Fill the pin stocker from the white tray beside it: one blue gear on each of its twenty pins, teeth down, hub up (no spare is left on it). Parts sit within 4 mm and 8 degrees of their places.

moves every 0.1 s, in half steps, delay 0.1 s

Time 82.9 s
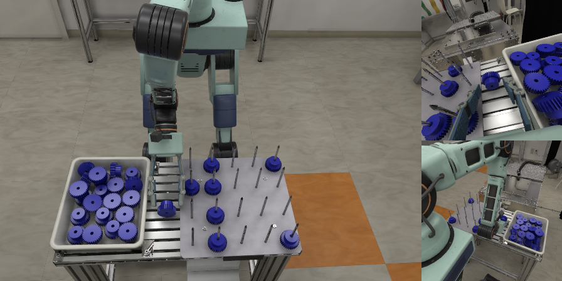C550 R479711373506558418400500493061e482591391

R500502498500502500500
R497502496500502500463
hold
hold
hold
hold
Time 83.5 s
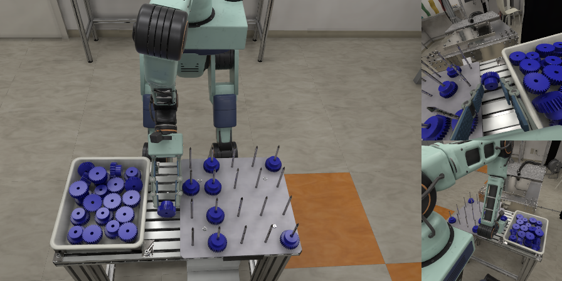C550 R479711372505558418400500494034e482591391

hold
hold
hold
hold
hold
R500470498514500500500
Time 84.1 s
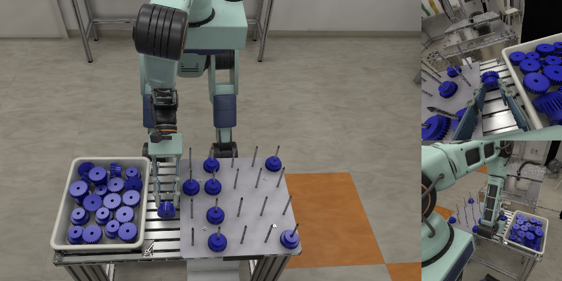C550 R479711372505558418400500494033e482591391

R501438496529500502500e533354515
R503418495539498502500e554316541
R506412497543500502500
R510410503547500503500
R522416513549500503500
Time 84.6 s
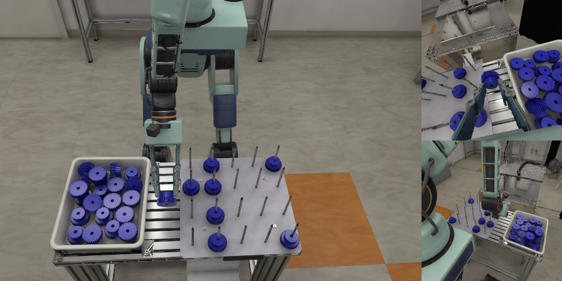C550 R480690372504582443400501493033e491546405

R538422523551500503500
R556432538555500504500
R570440550559500505500
R579456555559500505500
R587470558559500501500
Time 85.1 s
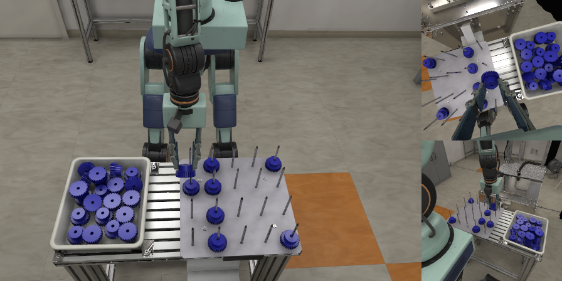C550 R493674381500599487400499494033e488524425

R592486563561500501500
R592498563561500501500
R594510563561500501500
R590520560557500500500
R568534547544500500500
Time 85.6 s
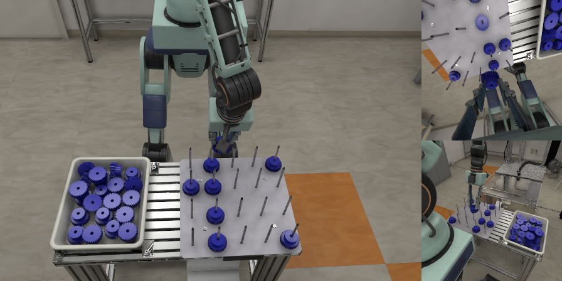C550 R520673400496589546400499493033e491540410

R545540534528500500500
R523532517514500500500
R507516505
hold
hold
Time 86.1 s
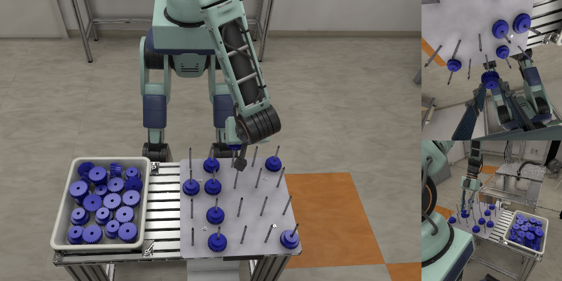C550 R526680404496582558400500493033e495551402

R502500500
hold
R500504500
R500516500
R500534500500500502500
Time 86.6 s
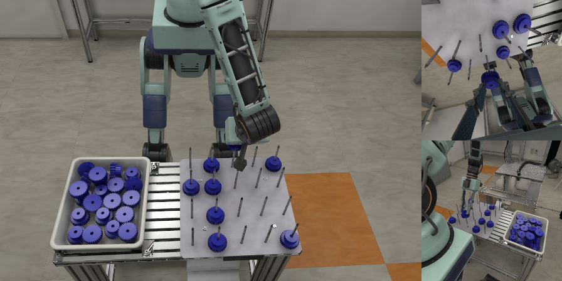C550 R526681404496582558400500493033e495552402

R500556500
R500574500
R500586500
R500586500
R500568500
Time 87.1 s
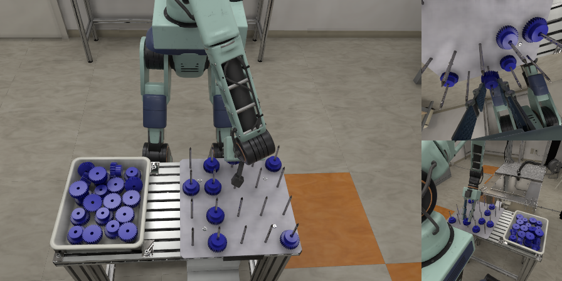C550 R526701405495581558400499493033e499568395

R500544500498500498510
R500518500
R500504500498500500500
hold
hold
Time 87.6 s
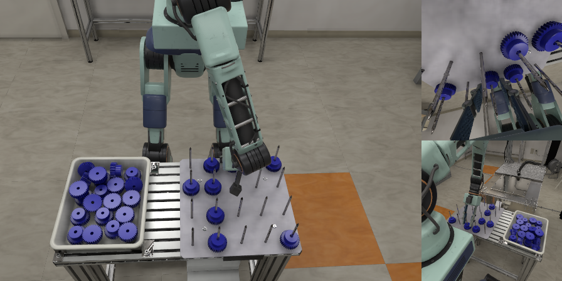C550 R526707405495582558400499493043e500572394

hold
R500470500496506501500
R500438500490510501500
R496406501486514504500
R490388497485518506500e476380554
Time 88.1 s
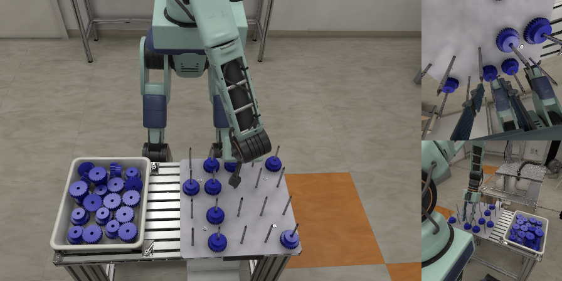C550 R526698405497584553400498498044e499564397

R468384491481522507500
R445398482481522505500
R418428468482522505500
R399458456485520506500
R390484454489516506500
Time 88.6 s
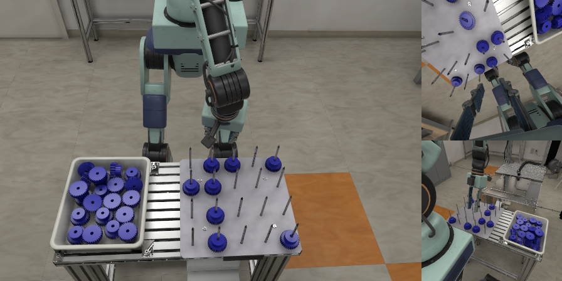C550 R511672399502593537402495519044e489534414

R388500452488514504500
R386510452488514504500
R388512452489514506500
R388516452487514506500
R390520454486514504500e447518498
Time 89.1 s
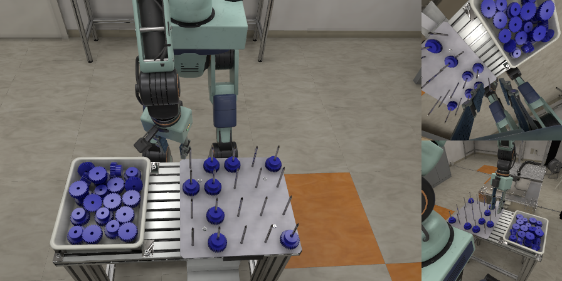C550 R481673386503597526406494533044e476532417

R388522452486514504500e445524496
R388526452487512506500e448528493
R392530453487512506500
R392534453486514504500
R394536453486514504500
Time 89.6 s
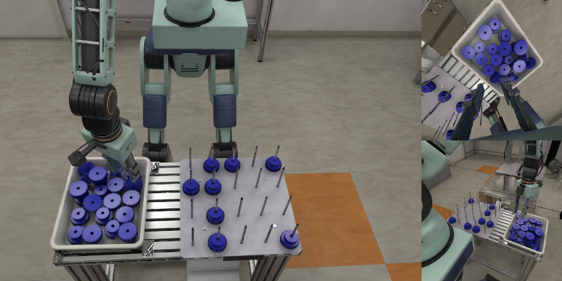C550 R448681371502599513412496547044e458542415

R394538453487512506500
R399544456487512506500
R405552459486512504500
R433562471490508503500
R465566485494504503500
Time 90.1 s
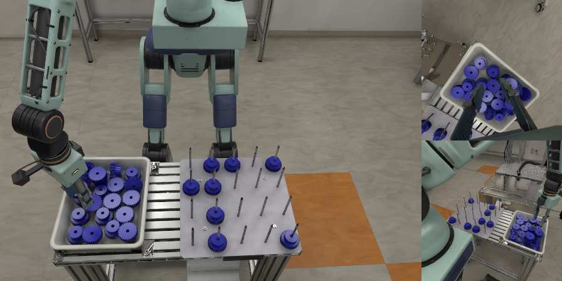C550 R422695361500600503418499557044e445558412

R491548491
R500522498
R502506500
hold
hold
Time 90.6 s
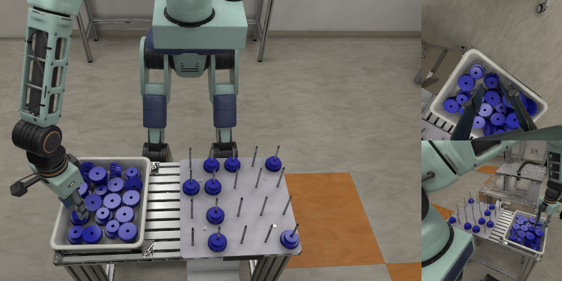C550 R421702360499600502418499557044e444564410

hold
R500516500
R500532500
R500536500
R500528500
R500516500
